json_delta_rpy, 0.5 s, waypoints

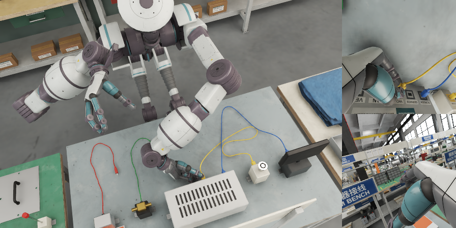R 688 -239 483, 78 37 -50, 58 -73 37, 119, tips 21 -14 152, 30 130 154, 6 130 155. L 824 1 43, 58 81 -10, 2 12 99, 0, tips 21 -44 152, 24 -71 153, 9 -56 78. Camera 1209 -164 1214, -53 11 -84, 31 95 -8

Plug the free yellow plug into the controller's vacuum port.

{"right": {"position": {"x": 0.5, "y": 0.1, "z": -0.2}}, "left": {"position": {"x": 4.9, "y": 0.0, "z": -0.9}, "rotation": {"roll": 0.0, "pitch": -0.5, "yaw": 0.0}, "thumb": {"thumb_x": 7.0, "thumb_y": -31.1, "thumb_z": -13.9}, "index": {"index_x": 5.8, "index_y": 29.6, "index_z": -14.0}, "middle": {"middle_x": 0.0, "middle_y": 0.0, "middle_z": -0.1}}}
